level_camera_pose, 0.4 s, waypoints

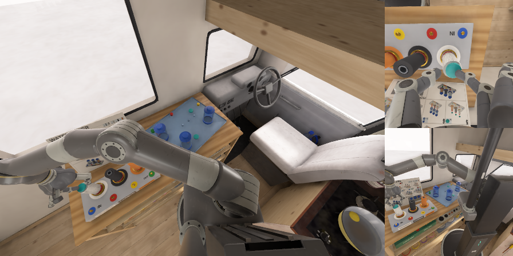R -568 705 113, 0 100 -1, -87 0 -50, 32, tips 0 -30 175, 30 121 161, 0 25 176, -30 123 158. Base. Camera 898, 0 84 55, 100 0 0
R358676278500600499413500450032t500500500i500500500m500500500r500500500 B500500500

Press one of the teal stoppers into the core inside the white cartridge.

R358675278500600499413499451049t500493501i500505496m500510502r500501499
